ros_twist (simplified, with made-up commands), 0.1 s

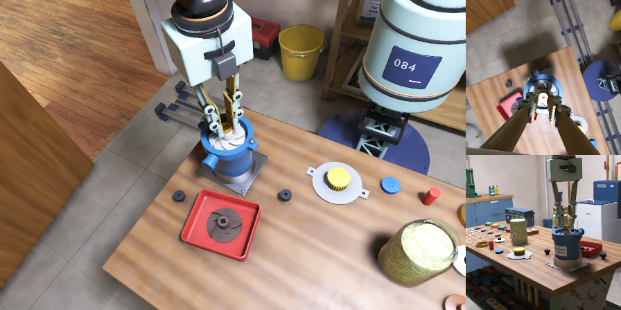R 631 -296 979, 0 0 -100, -87 49 0, 23. Camera 955 -17 1481, -43 -36 -83, -51 85 -11

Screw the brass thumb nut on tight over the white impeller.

twist: {linear: {x: 0.000, y: 0.000, z: 0.000}, angular: {x: -0.01, y: 0.01, z: -1.55}}
gripper: {position: 0.000}
